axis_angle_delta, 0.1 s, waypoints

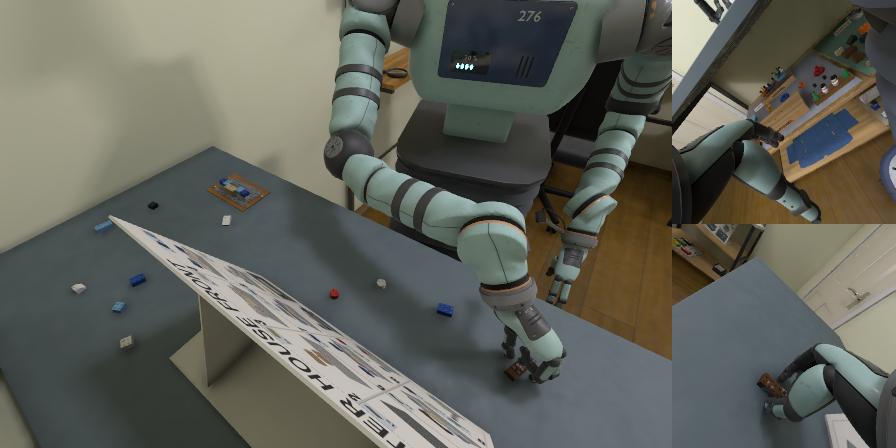R 492 143 814, 3 4 -100, 61 79 5, 15, tips 13 20 104, 13 59 105, 5 36 62. L 175 251 640, 0 0 -100, -100 0 0, 81, tips 13 10 103, 18 -89 104, 3 -90 105. Base. Camera 777 -2 1286, -66 -31 -68, -40 92 -4

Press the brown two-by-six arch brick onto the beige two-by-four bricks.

right position: 0.0 0.0 0.0; gripper: 0.8; thumb: 0.0 0.4 0.0; index: 0.0 -0.5 0.0; middle: 0.0 0.0 0.0
left position: 0.0 0.0 0.0; rotation: 0.21 -0.96 0.17 0.2
base: 0.0 0.0 0.0
